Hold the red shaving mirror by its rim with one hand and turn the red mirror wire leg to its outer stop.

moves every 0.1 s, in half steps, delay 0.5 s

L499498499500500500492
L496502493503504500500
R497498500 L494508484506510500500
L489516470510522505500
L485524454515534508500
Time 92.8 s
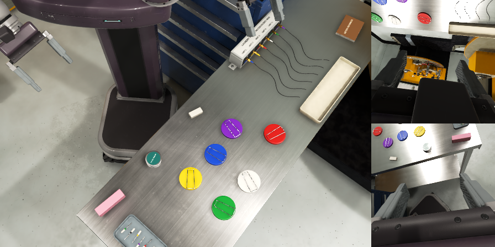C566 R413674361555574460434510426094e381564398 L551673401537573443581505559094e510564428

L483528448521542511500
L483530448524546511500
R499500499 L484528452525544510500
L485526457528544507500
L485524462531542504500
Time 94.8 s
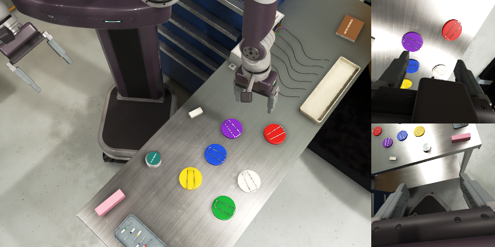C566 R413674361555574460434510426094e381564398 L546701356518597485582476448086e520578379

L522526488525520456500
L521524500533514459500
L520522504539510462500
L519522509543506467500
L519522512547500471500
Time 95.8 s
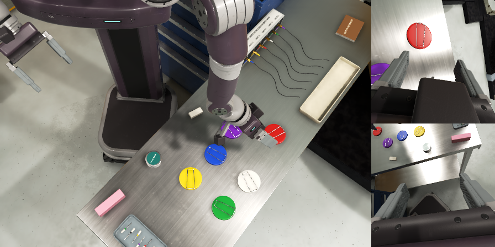C566 R413674361555574460434510426094e381564398 L556718342566575498536466413086e512605354

L502508511512488505500
Re499500499 L500502506e499514514
hold
hold
hold
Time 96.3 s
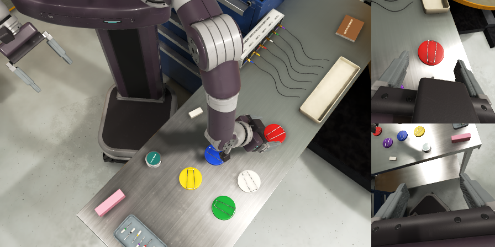C566 R413674361555574460434510426094e381564398 L561725346568564534547496412086e509621347

hold
hold
L498496504
hold
hold
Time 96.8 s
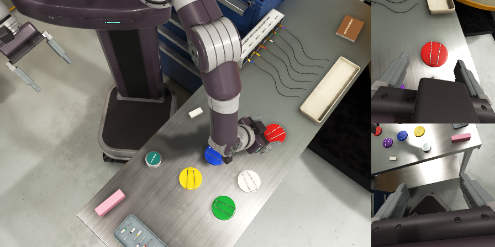C566 R413674361555574460434510426094e381564398 L561725347566564539551500414086e509625348

hold
L508504506
L521510511
L532518514
L537524518
L535526517
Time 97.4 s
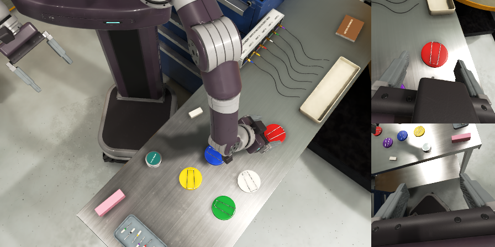C566 R413674361555574461434510426094e381564398 L561725347566564539551500414086e509624348

L528526513
L519524509
L511520506497500500500
L503512503
L500506503
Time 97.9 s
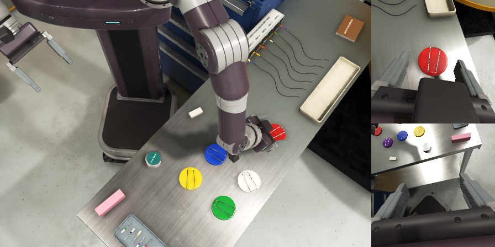C566 R413674361555574461434510426094e381564398 L567729350566564539551500414086e514629350

hold
L499500501
hold
hold
L499498501500500500460
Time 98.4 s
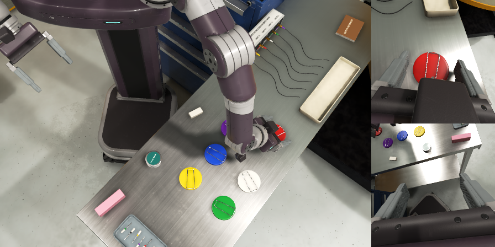C566 R413674361555574461434510426094e381564398 L572736352566565539551500414086e518635352

L499498501500500500460
L499498501500500500460
L501498501500500500490
L499496501499500499490
L499496501499500499490
hold
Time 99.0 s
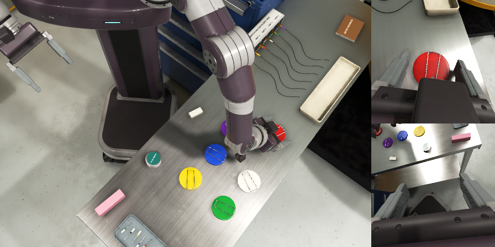C566 R413674361555574461434510426094e381564398 L572736352566564539551500414080e518636352

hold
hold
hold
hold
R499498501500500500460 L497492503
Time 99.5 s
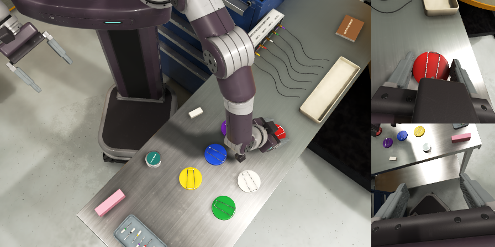C566 R413674361555574461434510426094e381564398 L573736352566564539551500414068e518636352

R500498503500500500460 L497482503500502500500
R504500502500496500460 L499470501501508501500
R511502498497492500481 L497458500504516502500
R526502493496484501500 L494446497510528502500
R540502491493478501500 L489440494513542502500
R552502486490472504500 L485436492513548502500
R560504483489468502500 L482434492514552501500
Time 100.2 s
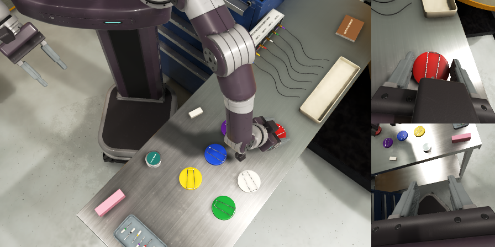C566 R413674361555574461434510426041e382564398 L572734352566565538549500413068e518634352

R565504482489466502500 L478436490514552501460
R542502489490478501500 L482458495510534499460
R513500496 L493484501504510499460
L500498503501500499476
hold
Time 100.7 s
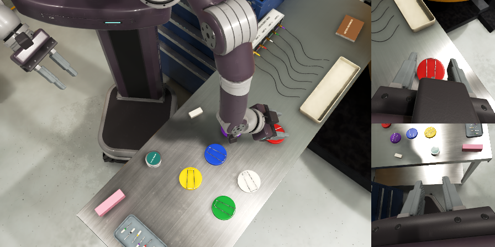C566 R424676357560573468449504414035e386566394 L570719349575564518516509402058e516618354

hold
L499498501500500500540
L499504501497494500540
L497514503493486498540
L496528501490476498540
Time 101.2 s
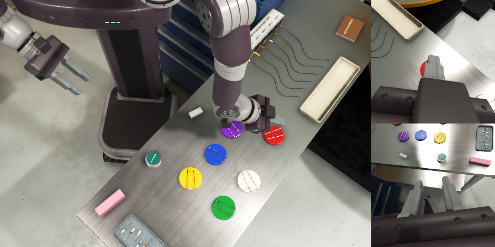C566 R431677355564572472461499408035e390568390 L567712348578563506496515401000e513608356

L492540500487466498535
L484542501485464498500
L480540502486468499500
L481528503490478501500
L489516502493488501500
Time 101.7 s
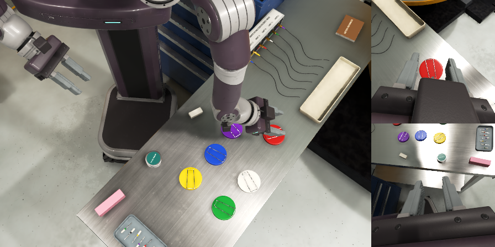C566 R431676355564572472461499408035e390568390 L567715348577563510503512401065e513610356

L494506503496494501500
hold
hold
L507502505
L515510508
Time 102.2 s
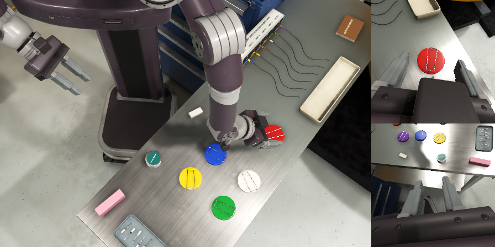C566 R431677355564572472461499408035e390568390 L564725348573564524530501405086e511621351

L524518508
L528524510
L524526508
L517524507
L510520505
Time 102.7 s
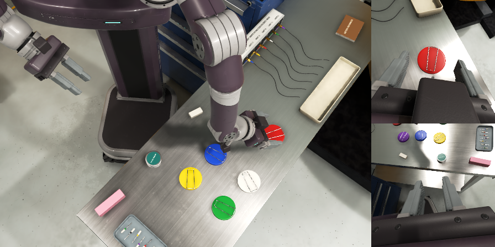C566 R431677355564572472461499408035e390568390 L565727348573564525532500405086e511623351

L506516503
L501510504
L500506503
hold
L499498501499500499500
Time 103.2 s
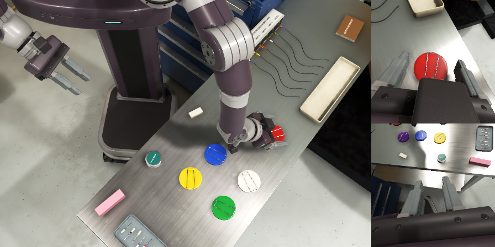C566 R431677355564572472461499408035e390568390 L571734350572564525532500405086e516630353

hold
hold
hold
hold
L499498501500500500460
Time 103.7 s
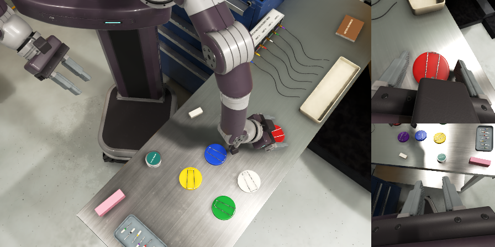C566 R431677355564572472461499408035e390568390 L572736350573564525532500405086e517633353

L499498501500500500460
L497498503500500500460
L497498503500500500490
L499498501500500500490
L499498501499500501490
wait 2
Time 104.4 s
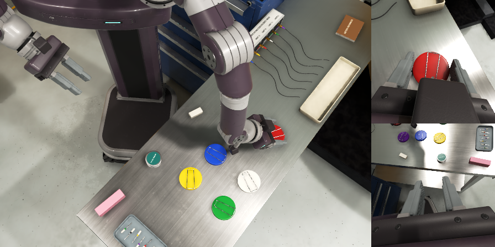C566 R431677355564572472461499408035e390568390 L572736350573564525532500405068e517633353

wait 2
L499490501
L499482501
L499468501501508499500
L496456501504516499500
L492446497508530500500
R500498503 L489440494513542499500
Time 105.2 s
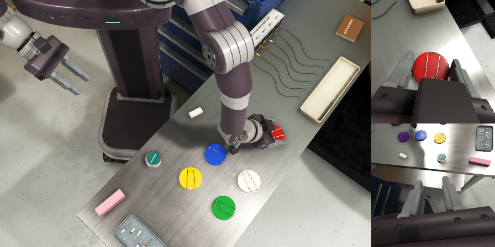C566 R431677355564572472461499408035e390568390 L572736350573564524532500405068e517633353

R506500500497498500500 L483436493516550499500
R516500497497496500500 L478434490516552499500
R532502490494492500500 L474436489516552497500
R545504484490486501500 L471438489514552495500
R556504479487484501500 L467446487514554495500
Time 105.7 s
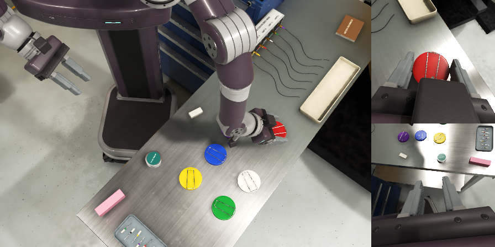C566 R431677355564572472461499408035e390568390 L571727349575564516519503402068e516623354

R566506478486482502500 L464452487516554494500
R569506478484480501500 L462464488515554492500
R569506478484480501500 L462476488513554491500
R569508478483480502500 L462486488513554491500
R571508477482478500500 L460494488512554489500
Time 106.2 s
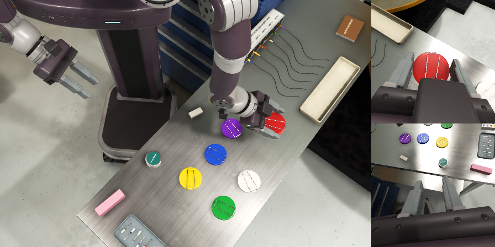C566 R438678352565571473467495406035e394570388 L564711346577563488471517406068e514606360

R569510478482478500500 L458498489511554488500
R568510479482478500500 L458498489511554488500
R568510479480478499500 L458498489511554488500
R568512479480476499500 L458498489508554488500
R569516481479476500500 L457498491506554486500
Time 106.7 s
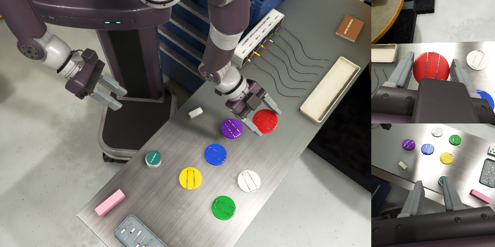C566 R457680346568569476485481403035e405577384 L554702342567562459431532435068e513597366

R567516482477476499500 L457498491505554485500
R567518482476474497500 L457498491505554485500
R566520484475472499500 L455498492505554485500
R566522486475472499500 L455498492502554485500
R564524488475474499500 L455498492501554483500
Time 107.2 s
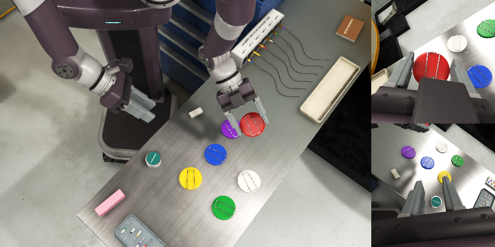C566 R476684339573566480506465406035e415586379 L543702339548561436413545478068e518598371

R556524490476474497500 L458498495499554484500
R547522493476476497500 L461498495499554484500
R537516496479482497500 L468498497499552484500
R528514499485486498500 L472498499498548486500
R517508498489490497500 L482498500496538490500
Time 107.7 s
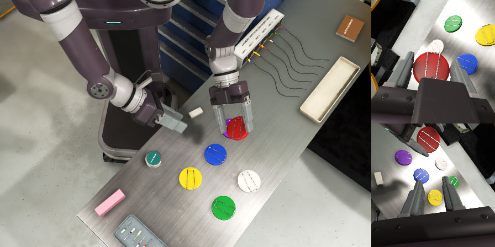C566 R495690335577562485528446420035e425598375 L531702336520560422421557523068e523599376

R507504499493494498500 L490498501496524493500
R501502501 L496498501499512496500
L499498501
hold
hold
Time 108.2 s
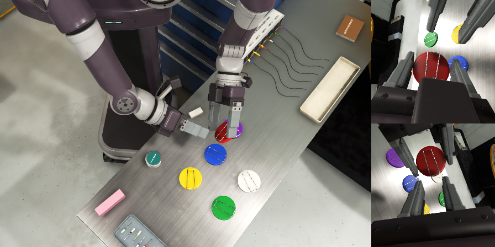C566 R508697332581558490541433438035e431610372 L521702334490559420449567555068e528599379

hold
hold
R496496504
L497498503
hold
hold
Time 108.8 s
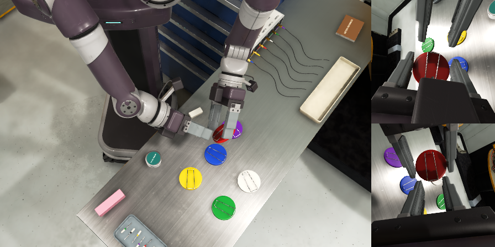C566 R510698332581558490542431441035e431612372 L520702334483558421458569559068e529599380

hold
R504504502
R508510500
R516514499501502499500
R520518498
R520516498
R517512501
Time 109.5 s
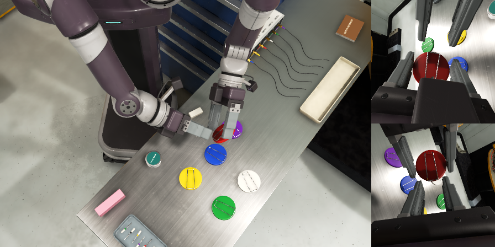C566 R509697332581558490542431441035e431612372 L520702334483558421458569559068e529599380

R514508501
R510506499
R506504500
hold
R500500503
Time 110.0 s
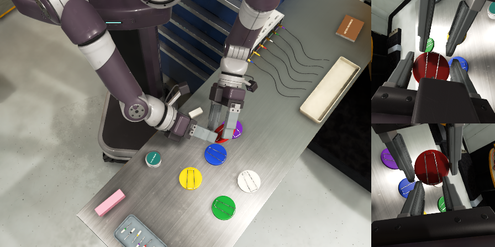C566 R514702331581557490541431441035e434618372 L520702334483558421458569559068e529599380

hold
hold
R497498503500500500492
hold
R499498501500500500492
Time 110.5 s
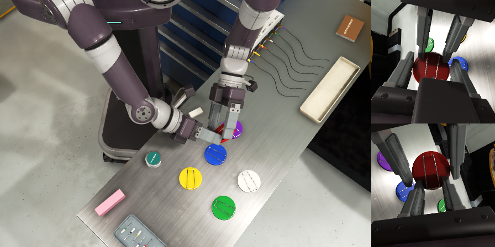C566 R517704331581557490541431441035e436621372 L520702334483558421458569559068e529599380

hold
hold
R498498504
R498498504500500500492
hold
hold
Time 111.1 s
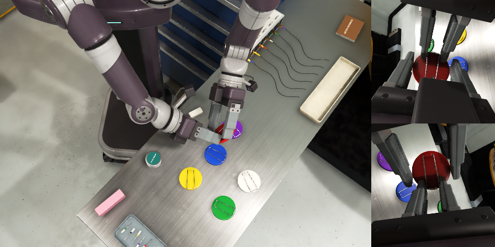C566 R517704331581557490541431440025e436621372 L520702334483558421458569559068e529599380

R497496503
R496494504
R494490508
R491486511
R489482515
R489480518
R492480521
R495480521
